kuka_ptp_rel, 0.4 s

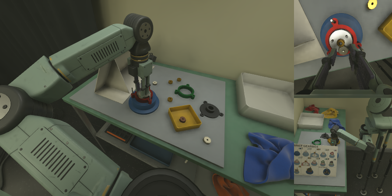R joints -84 107 68 111 65 103 -8, 600 172 116, 0 0 -100, -43 -90 0, 32. Torso joints 577. Base. Head 18 45. Camera 233 25 459, 67 22 -71, 31 -95 0

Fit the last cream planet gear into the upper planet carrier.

PTP_REL {A1 9.32, A2 3.00, A3 2.25, A4 -12.69, A5 0.85, A6 2.11, A7 4.81}
GRIP(38.4)
